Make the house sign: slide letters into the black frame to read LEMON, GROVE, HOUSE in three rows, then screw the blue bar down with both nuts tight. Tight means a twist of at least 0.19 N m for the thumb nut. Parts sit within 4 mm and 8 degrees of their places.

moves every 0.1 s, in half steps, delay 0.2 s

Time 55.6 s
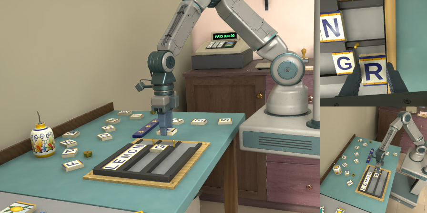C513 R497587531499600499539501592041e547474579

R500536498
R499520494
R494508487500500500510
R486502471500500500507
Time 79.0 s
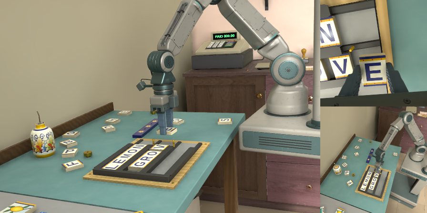C513 R496588531499600499541502591041e548472576

hold
hold
R500520500
R500538502
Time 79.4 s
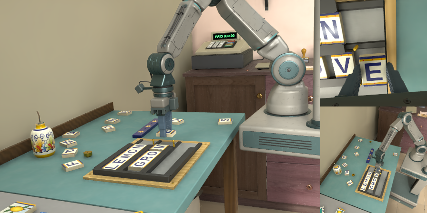C513 R496588531499600499539501592041e548472576

R500544502498500500500
R500532500
R499518494
R494508487500500500510
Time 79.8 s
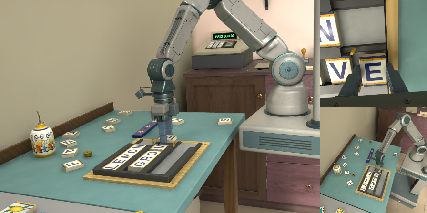C513 R496595531499600498539502592041e545475575

R486502471500500500508e489508477
R483502458
R480498448
R480498454
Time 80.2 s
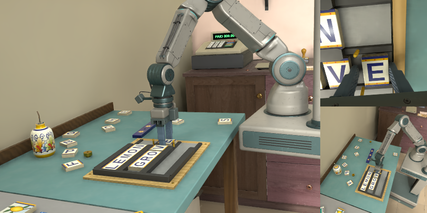C513 R495596527499600498539502592049e542477571

R484498466
R491496479
R497480490
R500464502
